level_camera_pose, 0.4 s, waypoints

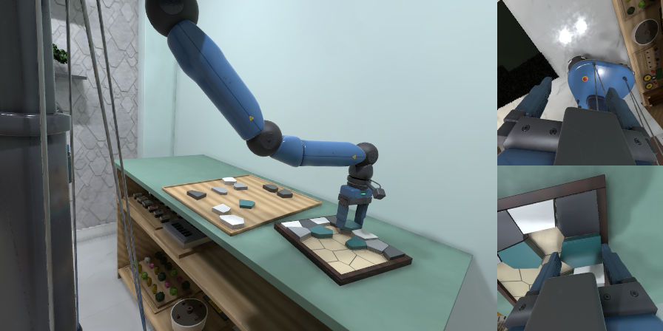R 361 329 755, 0 100 0, 90 0 44, 71. L -645 315 846, 0 100 0, 100 0 6, 94. Base. Camera 1133, 2 23 97, 99 -11 0
R590582439500600500590500544071 L339579462500600500600500506094 B500500500

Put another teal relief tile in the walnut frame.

R590584438500600500590500544061
